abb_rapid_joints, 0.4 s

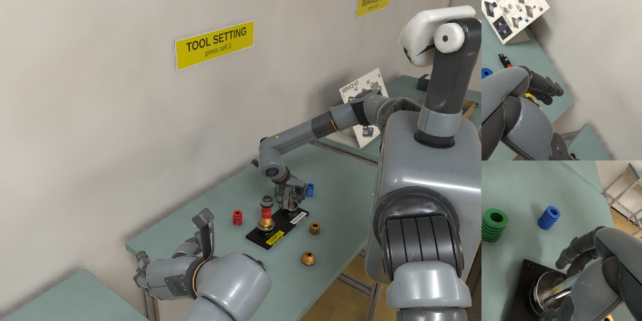R joints 25 75 -54 83 -122 91 -33, 385 -492 915, 0 0 -100, -63 -78 0, 55, tips 17 11 123, 27 83 124, 6 83 124, -13 41 65. L joints -18 49 36 129 -92 67 -103, 443 259 1309, 32 -90 -30, -80 -43 42, 96, tips 17 13 122, 29 -106 123, 6 -107 125, -18 -107 121. Torso joints 833. Base. Camera 166 764 1807, 26 -83 -50, -95 -31 1
T_ROB_R: MoveAbsJ [25.2,75.0,-53.7,83.3,-122.2,90.9,-32.7], vmax, fine, tool0;
T_ROB_R: g_MoveTo 55.0;
T_ROB_R: Set_thumb [16.8,11.5,123.2];
T_ROB_R: Set_index [26.8,82.9,124.3];
T_ROB_R: Set_middle [5.6,83.0,124.3];
T_ROB_R: Set_ring [-13.2,41.5,65.3];
T_ROB_L: MoveAbsJ [-17.5,48.5,36.3,128.5,-91.7,67.3,-102.8], vmax, fine, tool0;
T_ROB_L: g_MoveTo 96.0;
T_ROB_L: Set_thumb [16.8,12.6,122.0];
T_ROB_L: Set_index [29.1,-106.0,123.5];
T_ROB_L: Set_middle [5.6,-106.9,124.6];
T_ROB_L: Set_ring [-18.0,-107.0,121.0];
Set_torso [833.0];
Set_base [0.0,0.0,0.0];

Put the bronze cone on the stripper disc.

T_ROB_R: MoveAbsJ [25.4,76.1,-53.4,84.6,-121.5,91.5,-32.6], vmax, fine, tool0;
T_ROB_R: g_MoveTo 56.2;
T_ROB_R: Set_thumb [16.7,10.9,123.1];
T_ROB_R: Set_index [26.9,83.9,124.3];
T_ROB_R: Set_middle [5.6,83.9,124.3];
T_ROB_R: Set_ring [-13.3,40.7,66.3];
Set_base [0.1,0.0,0.0];
